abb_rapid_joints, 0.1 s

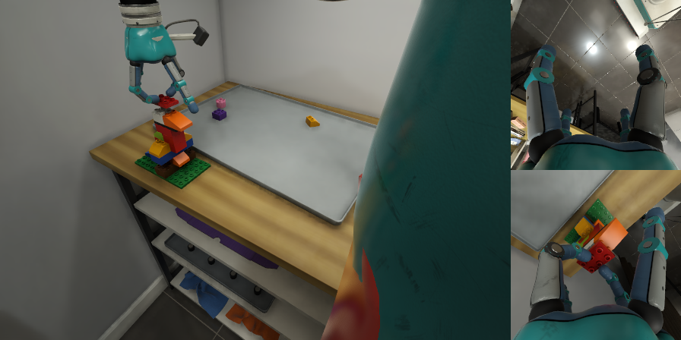R joints 48 52 -44 80 69 -92 -59, 514 -362 174, 0 1 -100, 3 100 1, 20, tips 0 -18 112, 83 0 119, 0 15 112, -85 0 118. L joints -55 49 40 137 -113 93 -88, 99 518 185, 0 0 -100, 0 -100 0, 126, tips 0 73 123, 73 0 123, 0 -73 123, -73 0 123. Torso joints 592. Base. Head -58 40. Camera 121 -72 376, 41 -65 -64, -85 -53 0
T_ROB_R: MoveAbsJ [48.4,51.8,-43.6,79.8,68.9,-92.0,-58.8], vmax, fine, tool0;
T_ROB_R: g_MoveTo 19.6;
T_ROB_R: Set_thumb [0.0,-17.8,112.2];
T_ROB_R: Set_index [83.1,0.0,118.7];
T_ROB_R: Set_middle [0.0,15.2,111.7];
T_ROB_R: Set_ring [-84.9,0.0,117.6];
T_ROB_L: MoveAbsJ [-54.7,49.4,39.9,137.3,-113.3,93.2,-87.6], vmax, fine, tool0;
T_ROB_L: g_MoveTo 126.1;
T_ROB_L: Set_thumb [0.0,72.7,123.1];
T_ROB_L: Set_index [72.8,0.0,123.1];
T_ROB_L: Set_middle [0.0,-72.8,123.1];
T_ROB_L: Set_ring [-72.8,0.0,123.1];
Set_torso [591.7];
Set_base [0.0,0.0,0.0];
Set_head [-57.9,40.0];

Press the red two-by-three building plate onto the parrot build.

T_ROB_R: MoveAbsJ [48.2,51.7,-43.6,79.6,68.7,-91.7,-58.8], vmax, fine, tool0;
T_ROB_R: g_MoveTo 4.6;
T_ROB_R: Set_thumb [0.0,-1.0,99.4];
T_ROB_R: Set_index [83.0,0.0,118.7];
T_ROB_R: Set_middle [0.0,-7.8,91.7];
T_ROB_R: Set_ring [-85.2,0.0,117.7];
Set_base [0.1,0.0,0.0];
